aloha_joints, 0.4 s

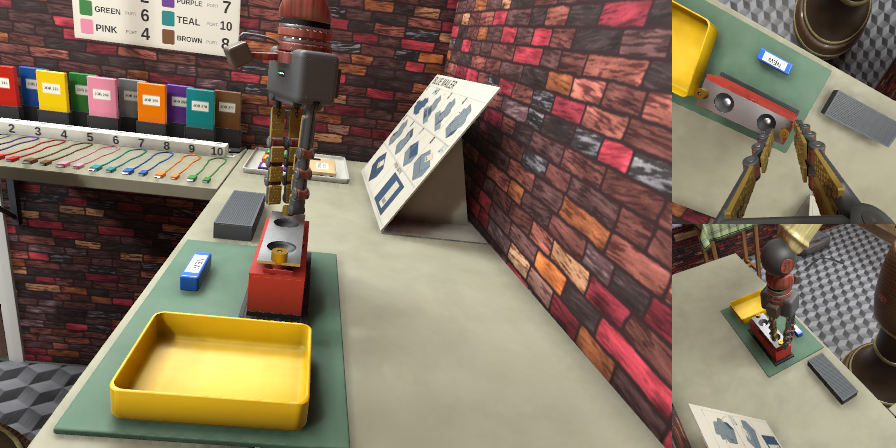R joints -18 34 24 78 0 44 -32, 655 207 105, -1 0 -100, -77 64 0, 32. Torso joints 251. Camera 884 -328 286, -27 90 -35, 94 33 12
[-0.319, 0.586, 0.419, 1.362, 0.001, 0.776, -0.561, 0.25, 0.251]

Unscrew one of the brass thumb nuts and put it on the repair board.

[-0.321, 0.589, 0.426, 1.365, -0.006, 0.761, -0.555, 0.05, 0.251]
